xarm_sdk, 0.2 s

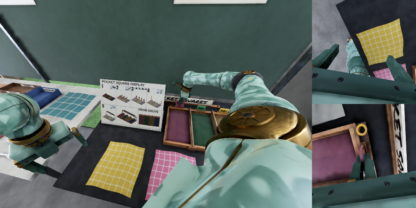R 410 -600 878, 14 10 -99, 56 -83 0, 5. L 440 52 1032, 0 0 -100, 0 -100 0, 110. Base. Head -45 42. Camera 119 -59 1397, 52 -53 -67, -71 -71 0
right.set_servo_cartesian([410.1, -600.4, 877.6, -179.8, -9.5, 34.2])
right.set_gripper_position(41)
left.set_servo_cartesian([440.0, 52.1, 1031.9, -180.0, 0.0, 0.1])
left.set_gripper_position(850)
base.move(0.0, 0.0, 0.0)
head.move(-45.0, 42.0)

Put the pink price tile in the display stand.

right.set_servo_cartesian([409.9, -599.8, 877.7, -179.9, -9.5, 34.2])
right.set_gripper_position(2)
left.set_servo_cartesian([439.8, 52.2, 1031.9, -180.0, 0.0, 0.1])
base.move(0.2, 0.2, 0.0)
